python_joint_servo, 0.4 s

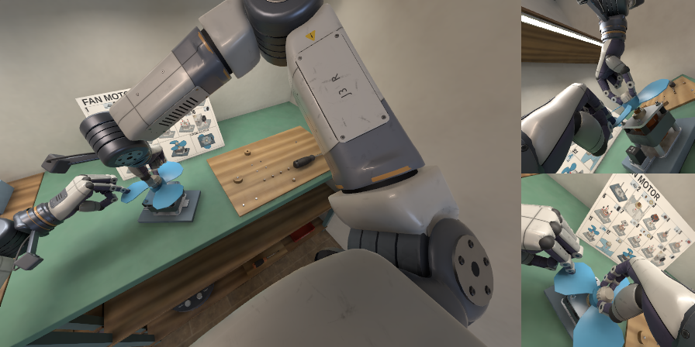R joints 126 9 -125 102 81 -61 103, 555 6 143, 0 0 -100, 99 -14 0, 22, tips 15 27 124, 24 63 125, 6 66 125, -10 43 56, -22 42 51. L joints 45 41 -45 85 143 -51 -82, 581 81 123, 15 -81 -57, -11 56 -82, 0, tips 21 -44 81, 18 -45 123, 6 -44 75, -10 -40 66, -22 -39 60. Torso joints 599. Base. Camera 113 -47 511, 55 -40 -73, -59 -81 0
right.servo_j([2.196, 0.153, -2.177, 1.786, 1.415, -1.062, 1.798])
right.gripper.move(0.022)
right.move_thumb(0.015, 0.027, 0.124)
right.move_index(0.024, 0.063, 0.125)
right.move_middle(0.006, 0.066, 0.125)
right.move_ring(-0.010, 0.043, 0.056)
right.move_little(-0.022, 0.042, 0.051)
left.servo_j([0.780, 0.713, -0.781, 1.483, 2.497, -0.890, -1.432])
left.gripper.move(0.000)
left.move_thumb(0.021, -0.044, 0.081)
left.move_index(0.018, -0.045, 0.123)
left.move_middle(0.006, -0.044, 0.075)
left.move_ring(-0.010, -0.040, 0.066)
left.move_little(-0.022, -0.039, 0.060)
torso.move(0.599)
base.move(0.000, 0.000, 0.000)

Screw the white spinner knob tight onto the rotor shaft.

right.servo_j([1.998, -0.037, -2.019, 1.400, 1.658, -1.699, 2.389])
right.gripper.move(0.007)
right.move_thumb(0.016, 0.046, 0.118)
right.move_index(0.023, 0.055, 0.123)
right.move_middle(0.006, 0.056, 0.122)
left.servo_j([0.780, 0.710, -0.782, 1.479, 2.495, -0.890, -1.433])
left.move_index(0.017, -0.040, 0.121)
left.move_ring(-0.010, -0.040, 0.067)
